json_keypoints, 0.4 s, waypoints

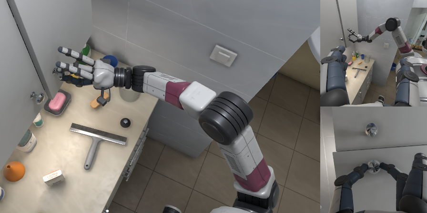R 717 -290 539, 92 40 0, 0 0 100, 27, tips 0 -23 144, 23 95 136, 0 22 146, -23 95 136. L 279 139 649, 32 -95 -7, -95 -32 1, 126, tips 0 76 145, 23 -74 147, 0 -74 147, -23 -74 147. Camera 377 73 1423, 5 -41 -91, -91 -40 13
{"right": {"points": [606.6, -338.6, 539.9, 716.4, -290.4, 516.0, 716.6, -290.4, 563.0], "thumb": [0.0, -22.6, 144.2], "index": [23.0, 95.2, 135.6], "middle": [0.0, 22.0, 146.2], "ring": [-23.0, 94.5, 135.7]}, "left": {"points": [241.1, 252.3, 657.5, 209.7, 115.6, 649.5, 348.3, 161.9, 648.7], "thumb": [0.0, 75.7, 144.9], "index": [23.0, -74.1, 146.5], "middle": [0.0, -74.1, 146.5], "ring": [-23.0, -74.1, 146.5]}}

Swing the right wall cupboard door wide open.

{"right": {"points": [535.7, -374.0, 539.7, 639.2, -313.5, 523.3, 639.3, -313.3, 555.6], "thumb": [0.0, 0.9, 134.4], "index": [23.0, 87.7, 140.7], "middle": [0.0, -15.9, 127.2], "ring": [-23.0, 83.1, 142.7]}, "left": {"points": [239.2, 251.9, 657.9, 207.9, 115.2, 649.8, 346.4, 161.5, 649.3]}}
